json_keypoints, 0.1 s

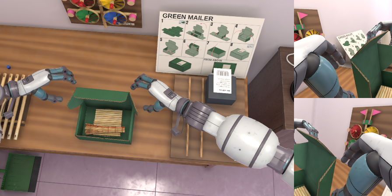R 743 28 1027, 13 63 -77, 74 45 49, 73, tips 21 11 153, 30 105 155, 6 105 155. L 767 326 1029, 3 -63 -78, -65 58 -49, 72, tips 22 -11 153, 30 -105 155, 6 -104 155. Base. Camera 371 -8 2100, 32 1 -95, 2 -100 0
{"right": {"points": [727.7, -47.6, 1119.5, 708.4, 6.4, 1004.2, 777.7, 48.7, 1050.2], "thumb": [21.4, 11.0, 153.4], "index": [29.8, 104.7, 154.6], "middle": [5.8, 104.6, 154.8]}, "left": {"points": [763.3, 401.1, 1122.0, 736.9, 352.6, 1005.9, 796.6, 298.9, 1051.5], "thumb": [21.9, -11.5, 153.3], "index": [30.0, -104.5, 154.7], "middle": [6.1, -103.9, 154.5]}, "base": [0.0, 0.0, 0.000]}

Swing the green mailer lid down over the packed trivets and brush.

{"right": {"points": [727.1, -48.0, 1117.8, 707.6, 6.1, 1002.6, 777.0, 48.2, 1048.4], "thumb": [21.5, 10.9, 153.4], "index": [29.9, 104.9, 154.6], "middle": [5.5, 103.7, 154.3]}, "left": {"points": [763.3, 400.6, 1119.7, 736.1, 352.0, 1003.8, 796.2, 298.1, 1049.3], "thumb": [22.0, -11.5, 153.2], "index": [29.9, -104.6, 154.7], "middle": [6.1, -104.1, 154.6]}, "base": [-0.1, -0.1, 0.000]}
